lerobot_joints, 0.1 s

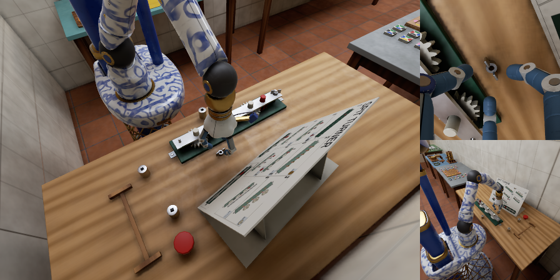R joints -35 28 -21 106 13 48 63, 481 141 896, 0 0 -100, 57 -82 0, 47, tips 0 -32 147, 27 16 147, -28 16 147. Torso joints 498. Base. Camera 773 -45 1423, -51 26 -82, 52 85 -5
{"j1.pos": -35.3, "j2.pos": 28.1, "j3.pos": -21.2, "j4.pos": 106.5, "j5.pos": 13.5, "j6.pos": 48.0, "j7.pos": 62.8, "grip.pos": 33, "thumb_x.pos": 0.0, "thumb_y.pos": -32.0, "thumb_z.pos": 146.9, "index_x.pos": 27.1, "index_y.pos": 15.6, "index_z.pos": 146.7, "middle_x.pos": -27.8, "middle_y.pos": 15.8, "middle_z.pos": 146.9, "t1.pos": 497.8, "forward.pos": 0.0, "left.pos": 0.0, "turn_left.pos": 0.0}

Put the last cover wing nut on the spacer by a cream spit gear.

{"j1.pos": -35.1, "j2.pos": 28.9, "j3.pos": -20.9, "j4.pos": 107.3, "j5.pos": 13.8, "j6.pos": 45.9, "j7.pos": 62.2, "grip.pos": 33, "thumb_x.pos": 0.0, "thumb_y.pos": -32.7, "thumb_z.pos": 146.6, "index_x.pos": 26.8, "index_y.pos": 15.2, "index_z.pos": 146.8, "middle_x.pos": -27.7, "middle_y.pos": 15.8, "middle_z.pos": 147.0, "t1.pos": 497.8, "forward.pos": 0.1, "left.pos": 0.1, "turn_left.pos": 0.0}
